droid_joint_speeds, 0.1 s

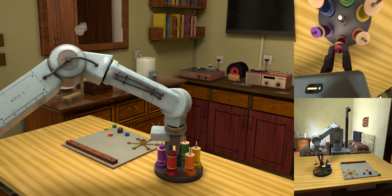R joints 5 54 -38 72 35 73 70, 691 -219 103, 29 18 -94, 56 -83 1, 20. Torso joints 529. Base. Camera -86 -806 527, 71 66 -25, 68 -73 1

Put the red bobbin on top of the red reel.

[0.00, 0.00, 0.00, 0.00, 0.00, 0.00, 0.00, 0.51, 0.000, 0.000, 0.000, 0.00]
